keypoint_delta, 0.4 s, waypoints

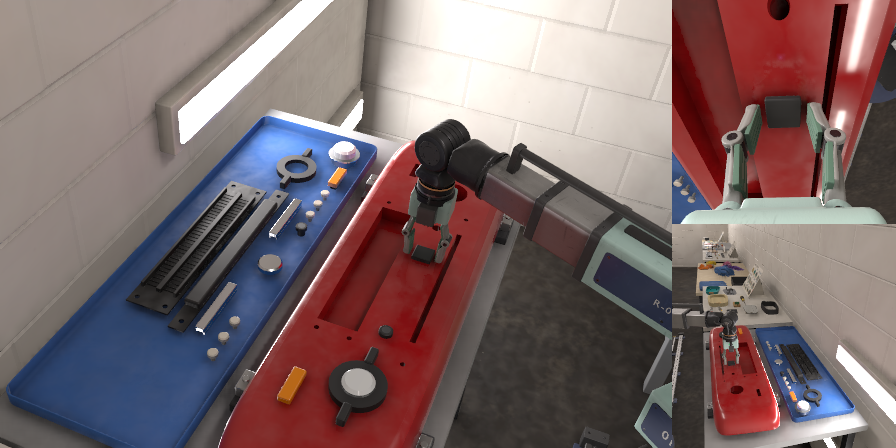R 217 922 1050, 0 100 0, 93 0 -37, 48. Base. Camera 1006, 4 64 77, 100 -6 0

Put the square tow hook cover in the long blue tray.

R500503500526500490474500510
